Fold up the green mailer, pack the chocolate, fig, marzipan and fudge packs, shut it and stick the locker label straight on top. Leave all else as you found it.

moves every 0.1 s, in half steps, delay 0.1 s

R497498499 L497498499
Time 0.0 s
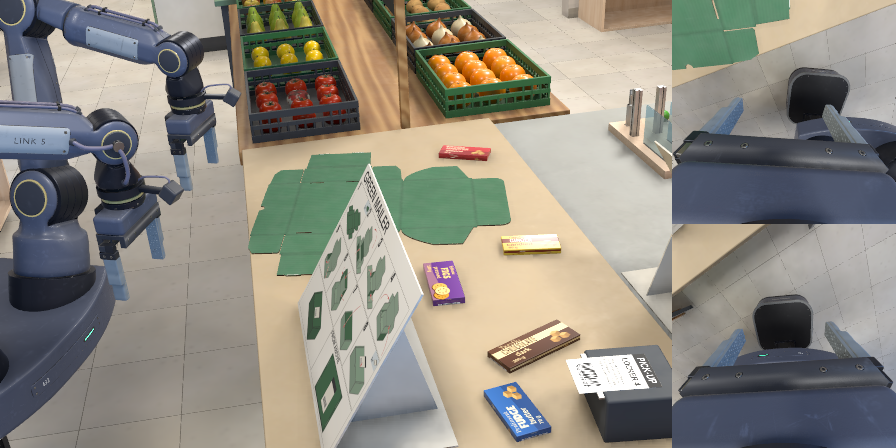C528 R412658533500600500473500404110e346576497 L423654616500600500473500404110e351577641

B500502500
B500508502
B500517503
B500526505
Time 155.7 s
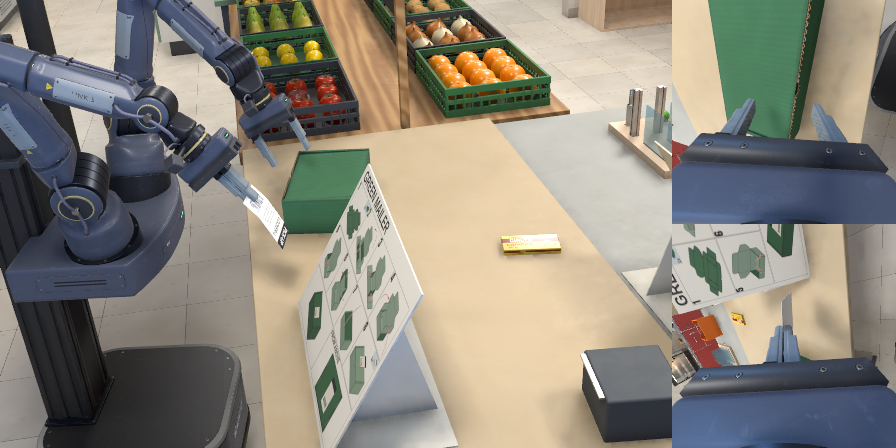C528 R453659599564577493423564507000e342585604 L465678687536593491407537508062e389583730

R538504604 L579492528492504531460
R538504609 L582492529492504531460
R538506604 L582492529492504531460
R537506607 L583490530492504531460
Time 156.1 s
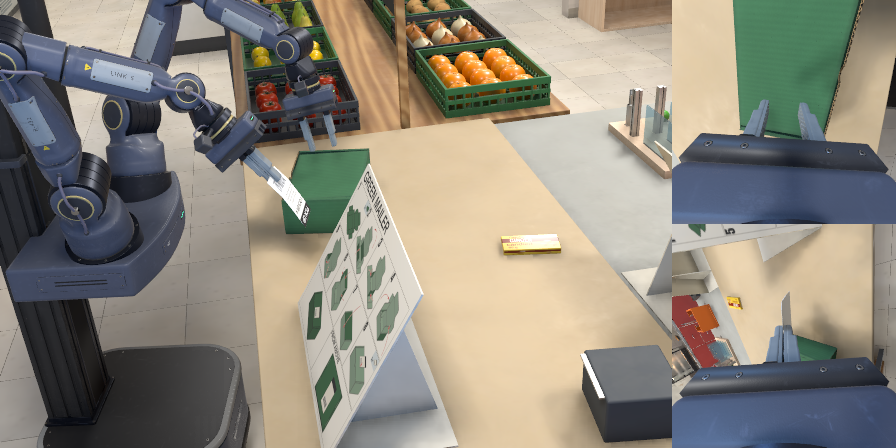C528 R461660621564577493423564507000e355583604 L483677693513598485401514509025e408591732

R535504601 L579490528492502529500
R534504595 L574490527494502528500
R534504595 L547494518496502519500
R535504601 L519498507
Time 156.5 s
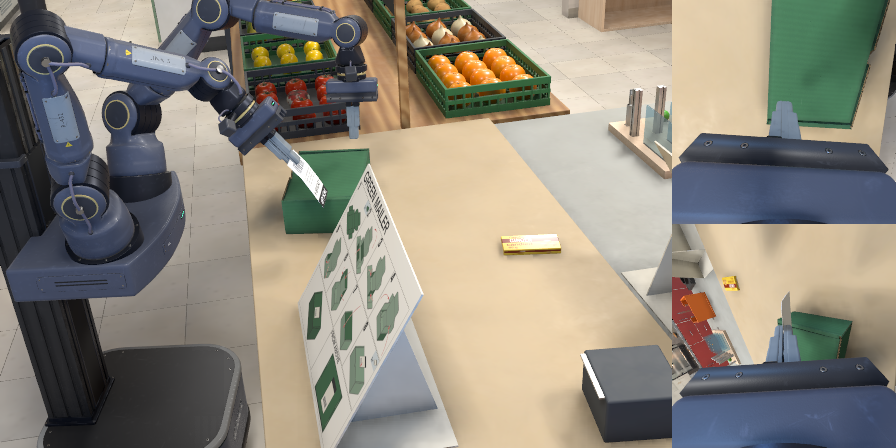C528 R469662642563577493423564508000e372583607 L497675699493598480401495511000e426607731

R536504605
R537506607
R539506606 L498498501
R536504602
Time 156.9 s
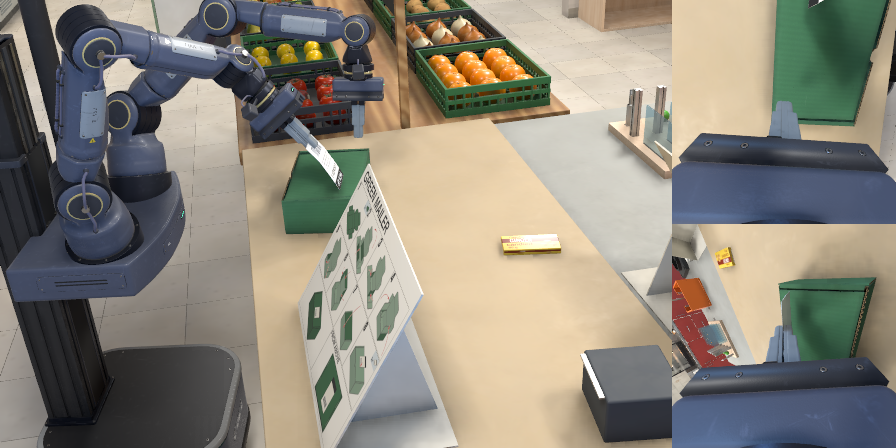C528 R477663664563577493423564508000e389586618 L498675699493598480401495511000e426608730

R525502574
R509502532
R499498503
hold
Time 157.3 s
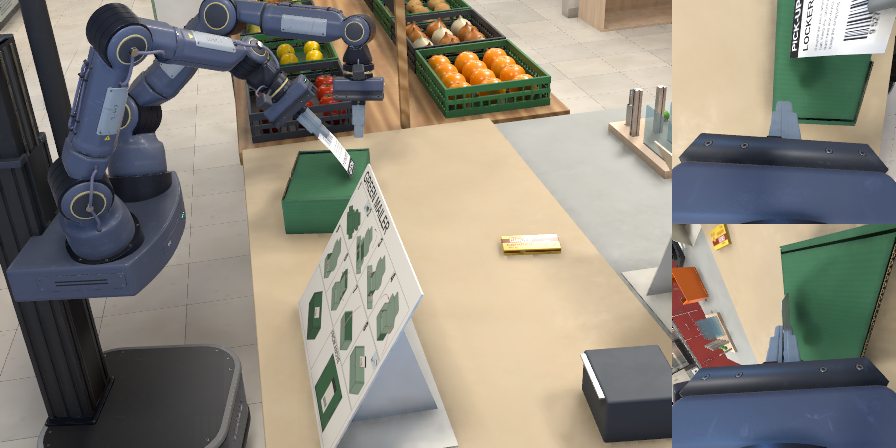C528 R481663674564577493423564508000e395587624 L498675699493598480401495511000e426608730

hold
hold
hold
R498500497
hold
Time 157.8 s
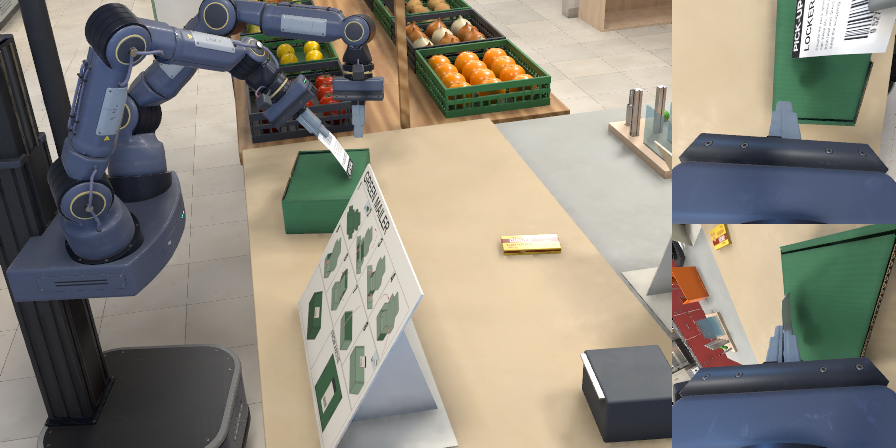C528 R481663674564577493424564508000e395587624 L498675699493598480401495511000e426608730

hold
hold
R494512502
R489524502
